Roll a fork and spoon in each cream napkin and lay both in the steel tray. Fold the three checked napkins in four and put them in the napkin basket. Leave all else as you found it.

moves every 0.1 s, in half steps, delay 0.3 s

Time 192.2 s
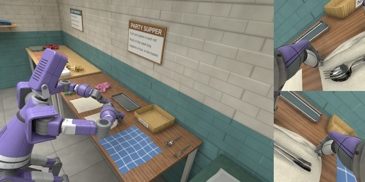C527 R483731542500600501578500563000t515552623i524547625m505539621r490543556e468673451 L452731583500600500422500437000t515463626i523452625m508452626r490457556e358675583

Ri495491496
hold
R501508498
hold
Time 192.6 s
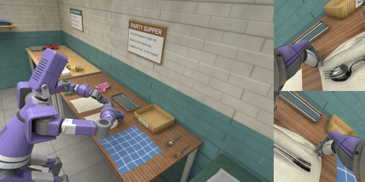C527 R483732542500600501578500562000t515552622i524546624m505539621r490543556e468673451 L452731583500600500422500437000t515463626i523452625m508452626r490457556e358675583

hold
R503506497 L499506502
R503502497 L497502500
R501496496i497489495 L497496500502500501500
R500490497 L498490499
R498484499 L498484499
R498482499 L497484497
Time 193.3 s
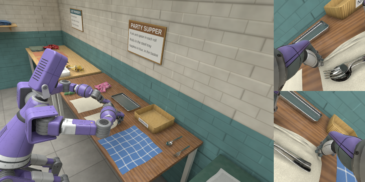C527 R483731542500600500578500562000t514552622i523547625m505539620r490543556e468673450 L452731583500600499422500437000t515463626i523452625m508452626r490457556e358675583

R498482499 L497484497
R498484499 L498486499
R498490499 L498490499
R498494499t500491502i500503501m501512505r500500501 L498494499
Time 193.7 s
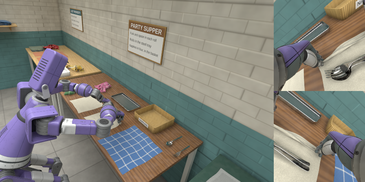C527 R483728541500600500578500562000t515552622i524547625m505539620r490543556e468671450 L451728582500600500422500437000t515463626i523452625m508452626r490457556e358673584

Rr500498504
Rr500498506
Rt500495502i499500500m501509505r500498506
Rt499493501i500501500m500509505
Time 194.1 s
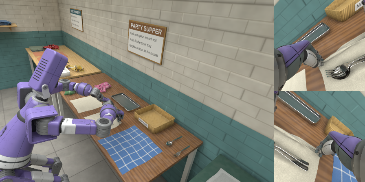C527 R483726541500600500578500562000t515552622i524549625m505540620r490543557e468670450 L451726582500600500422500437000t515463626i523452625m508452626r490457556e358673584

Rt499492502i501501501m500510506r500500502
Rt499492501m499510506r500500501
Rt498494501m499509506
Rt498493501i501502500m499510506
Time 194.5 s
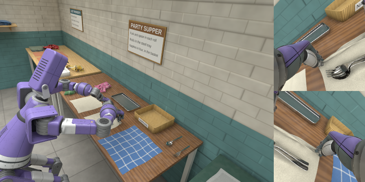C527 R483726541500600500578500562000t515552621i524549625m505540619r490540563e468670450 L451726582500600500422500437000t515463626i523452625m508452626r490457556e358673584

Ri502502501m498510507
Rt498494501r500500499
Rt497495501r500501498
Ri502505501m497508505
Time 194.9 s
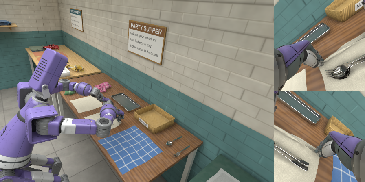C527 R483726541500600500578500562000t515551620i525548625m505539619r490540564e468670450 L451726582500600500422500437000t515463626i523452625m508452626r490457556e358673584

Rt496485504i504515504m497513508r500499502
Rt495469505i505533504m497531511r500496518
Rt494453505i500546500m496551510r497518550
Rt499453500i497537497m498548501r497551555
Rt502466497m500536495r497566534
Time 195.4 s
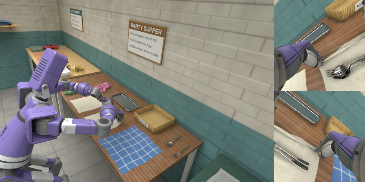C527 R483726541500600500578500562000t515546621i529559628m503545624r490540565e468670450 L451726582500600500422500437000t515463626i523452625m508452626r490457556e358673584

Rt503482497i497513496m501519495r500547508
Rt502491498i496508497m502508497r501519499
Rr500507499
Rt501502501i498502500m501499500r500501499
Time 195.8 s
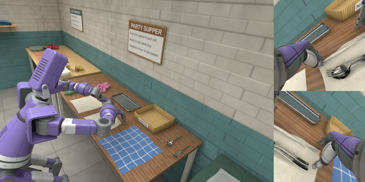C527 R483726541500600500578500562093t512493623i526599626m501602628r487594623e468670450 L451726582500600500422500437000t515463626i523452625m508452626r490457556e358673584

Rt500514502i499496501m501493500r500494499
Rt500519502i499490501m501488500r500489500
Ri499488500r500488500
Rt501512500i499491499m501490499r500488500
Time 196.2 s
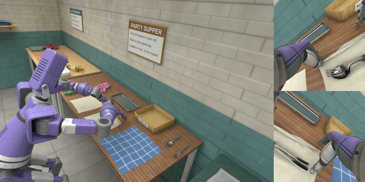C527 R483726541500600500578500562096t514489623i522603625m502605626r487605622e468670450 L451726582500600500422500437000t515463626i523452625m508452626r490457556e358673584

Rt501513500i499492499m501489499r500488500
Rt501513500i500490500m501488500r500488500
Rt500511500i500488500m500488500r500488500
Rt500507500i500488500m500488500r500488500
